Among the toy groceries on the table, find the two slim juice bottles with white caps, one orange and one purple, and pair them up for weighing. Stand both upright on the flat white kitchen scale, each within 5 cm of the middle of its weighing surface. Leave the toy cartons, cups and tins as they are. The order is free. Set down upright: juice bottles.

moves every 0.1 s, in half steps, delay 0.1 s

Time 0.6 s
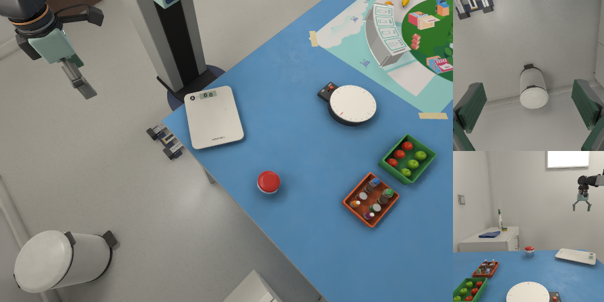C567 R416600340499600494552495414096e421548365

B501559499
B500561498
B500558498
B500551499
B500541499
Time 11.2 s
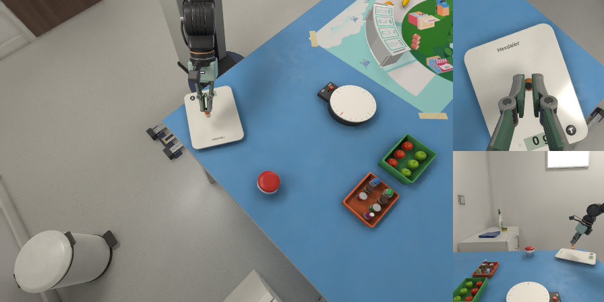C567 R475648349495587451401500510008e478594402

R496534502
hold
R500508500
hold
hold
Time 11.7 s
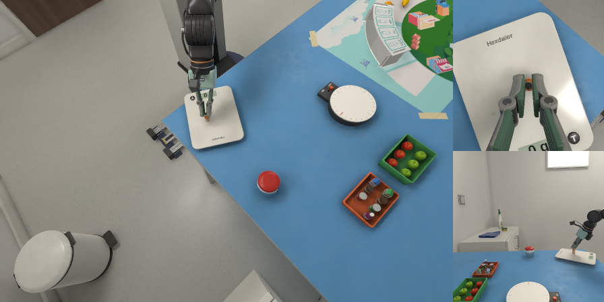C567 R474653350495587451401500510008e478598402

hold
R500500500500500500520
hold
hold
hold
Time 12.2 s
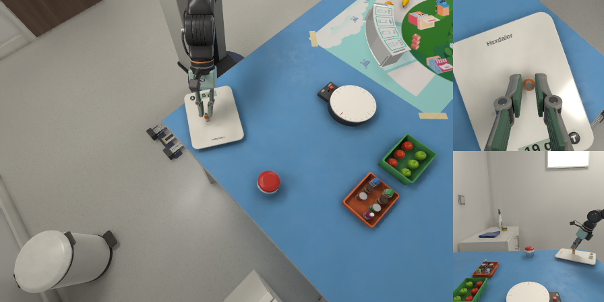C567 R474653350495587451401500510028e478598402

hold
hold
R506476497
R518454488502500500500
R548446468504498500500
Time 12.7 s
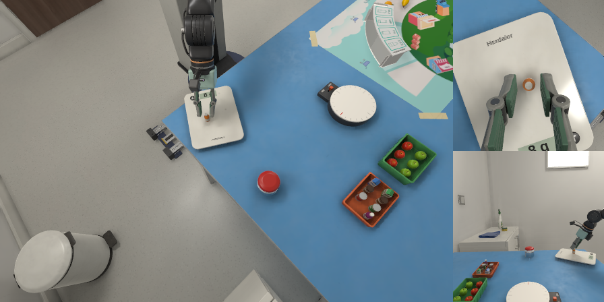C567 R474653350495587451401500510028e478597402

R577456445506496499500
R602474426506492499500
R615488417506488499500
R619494414504486500500
R619498414502482500500
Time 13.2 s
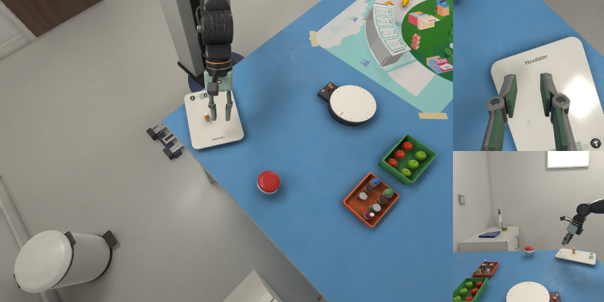C567 R489645339497589454400500507028e490590390

R619500414500480500500
R619500416498478498500
R621500416496478498500
R619500416496478498500
R621500414496478500500
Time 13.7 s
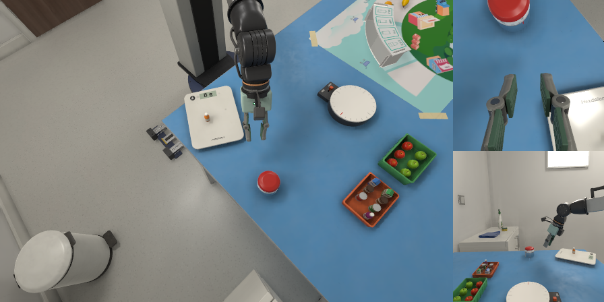C567 R516645320504589454400500492028e511591369

R619500414496478500500
R619500414496476500500
R619500416496476498500
R619500416498478498500
R621500414498478498500
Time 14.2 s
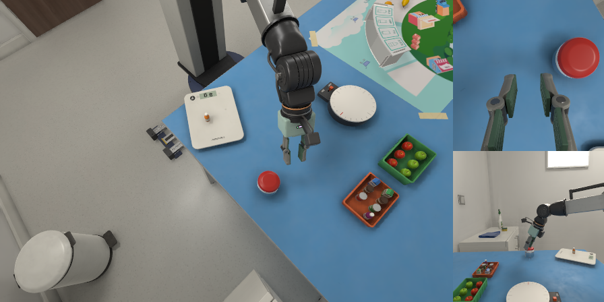C567 R538645304510588453403500477028e525591355

R619498414496480500500
R619500414496480500500
R619504416496484500500
R619512418498484498500
R608524422498490498500
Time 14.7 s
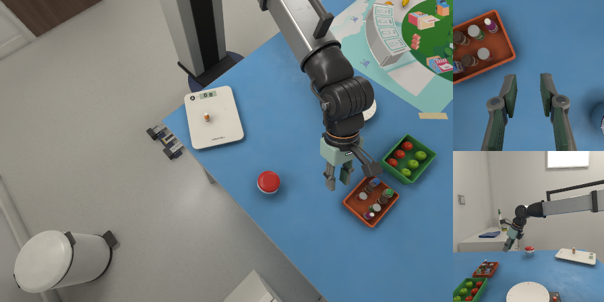C567 R563645287517587454407499464028e544592336

R595536431
R573542446
R553542462
R531530480
hold
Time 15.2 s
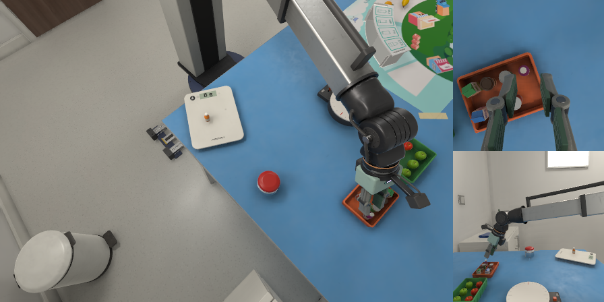C567 R582652273520587454408500460028e561600322

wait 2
R500500500
hold
R502504496
R503514490
R505520489
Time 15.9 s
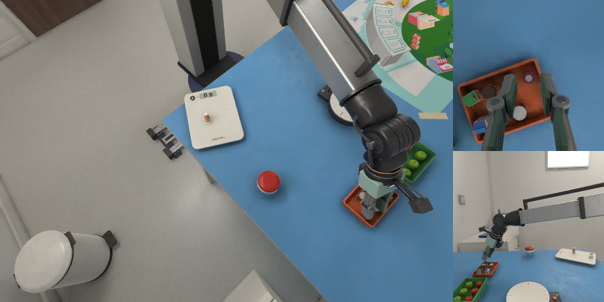C567 R583654272520586454408500460028e562601321

R505520489
R503514492
hold
R500504498
R500502500500500500472
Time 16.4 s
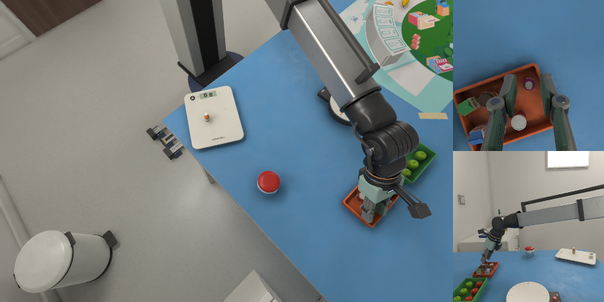C567 R584657271520586454408500460028e563604319

hold
hold
R500500500
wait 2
R500498500
R500490500
R500480500
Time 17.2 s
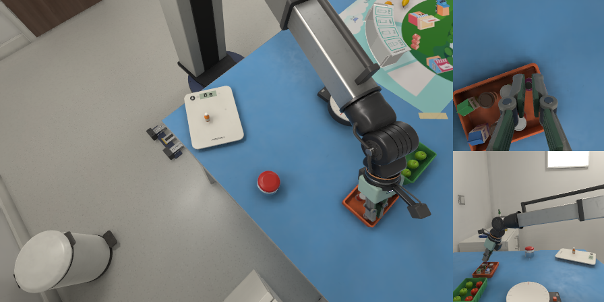C567 R584657271520586454408500460008e563603319

R500464500
R498448502
R489436507
R478434515
R465448526
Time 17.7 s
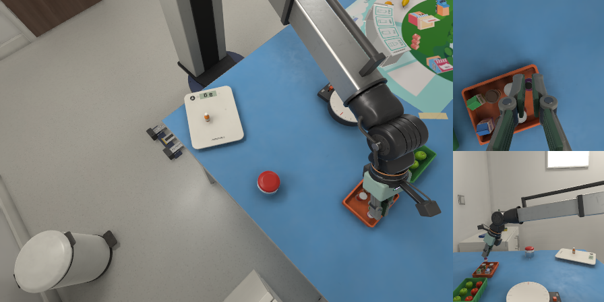C567 R584649271520586454408500460008e562597320

R460464531
R469480526
R482492514
hold
hold
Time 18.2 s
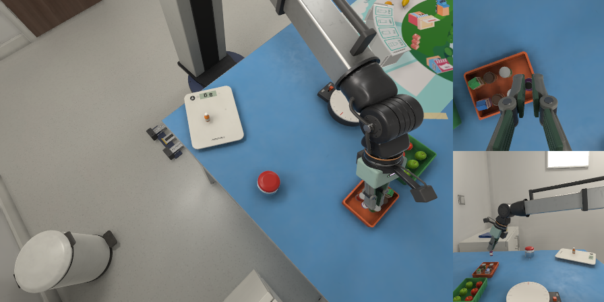C567 R577642276520586454408500460008e556590325

hold
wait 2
R480494516
R457486535
R428478558500504500500
R411476572500508500500
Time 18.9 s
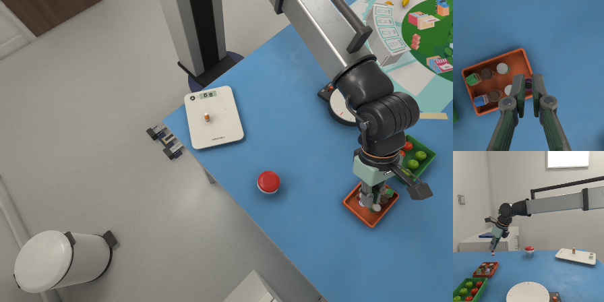C567 R573641279520586454408500460008e551589329

R400480580500514500500
R395486584500516500500
R391490585500518500500
R391492585500520500500
R391496587500520500500
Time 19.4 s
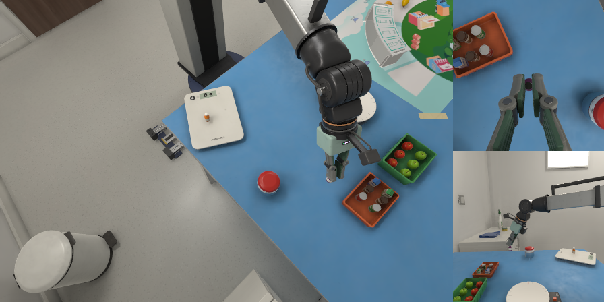C567 R555637293516586452405500468008e537586344

R391498587500522502500
R391500587500522502500
R391500585500524500500
R391500585500524500500
R391500587502524500500
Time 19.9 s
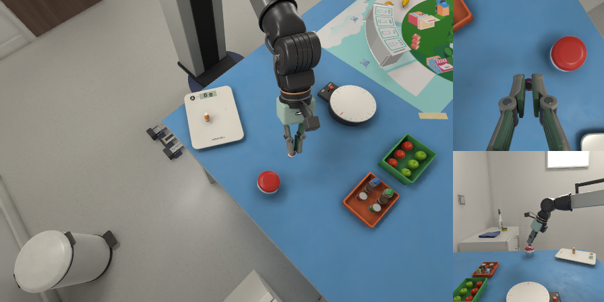C567 R532637311509586450402500482008e521585363

R391500587502522500500
R391500587502522500500
R391500587500522500500
R393500588500520502500
R393504586500518502500
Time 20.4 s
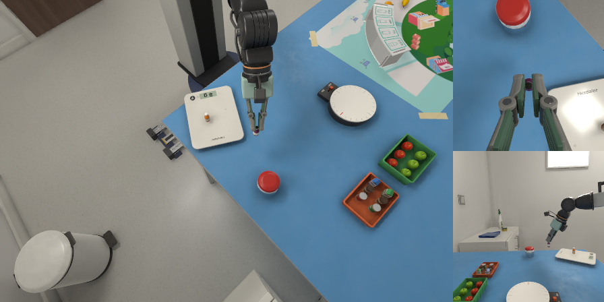C567 R510637329501586450400501498008e504585382

R395508582500516502500
R406522575500512500500
R420536565500510500500
R442554545
R464564528
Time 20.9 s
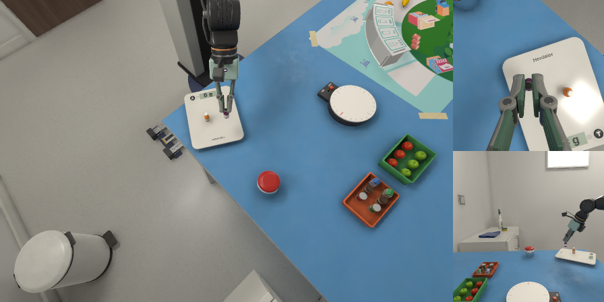C567 R488641346496586449400501509008e488589400

R482562516
R491554509
R493542505
R496530502
R498518502
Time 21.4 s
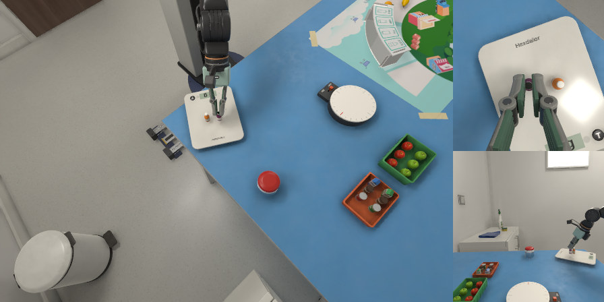C567 R484651349495586449401500510008e486596402

hold
hold
hold
R500500500500500500520
hold
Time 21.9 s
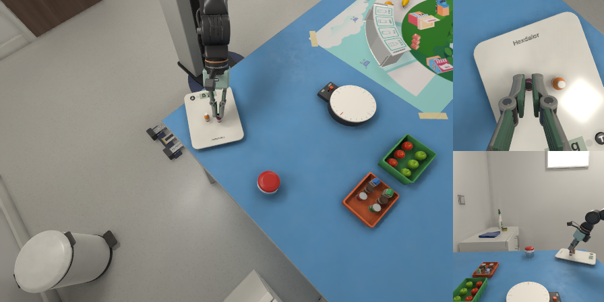C567 R484653349495586449401500510008e486598402

hold
hold
R500498500
R502480500502500500500
R502456504504500500528
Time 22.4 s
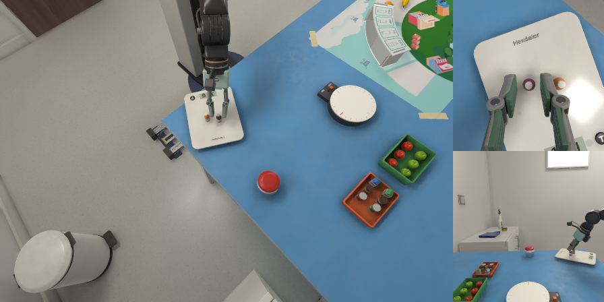C567 R484653349495586449401500510028e486598402

R504428519508500499500
R504410537512500499540
R504410549512500499540
R505422555512500499532
R504440549510500499500
